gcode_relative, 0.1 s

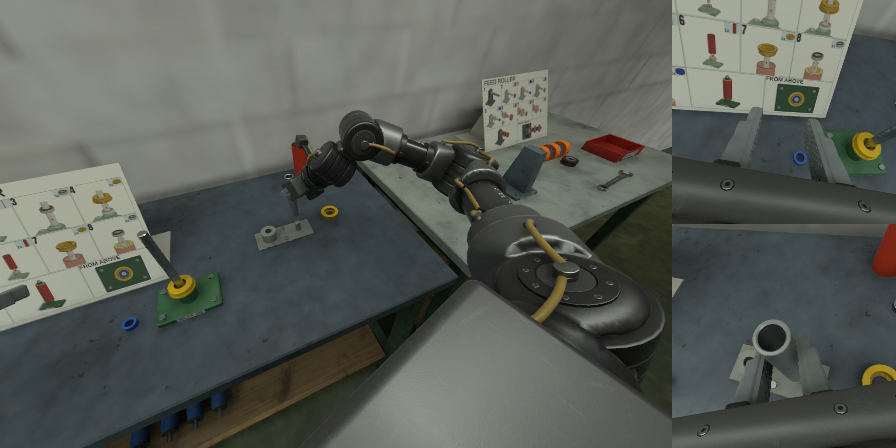R 630 -312 154, 73 15 -66, 20 -98 0, 23. L 604 223 214, 75 -34 -56, -41 -91 0, 41. Base. Head -39 44. Camera 114 -52 567, 56 -46 -69, -63 -77 0

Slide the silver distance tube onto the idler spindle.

T1 G91 G1 X6.5 Y18.9 Z13.5 A0.0 B-0.1 C2.0 S0.0
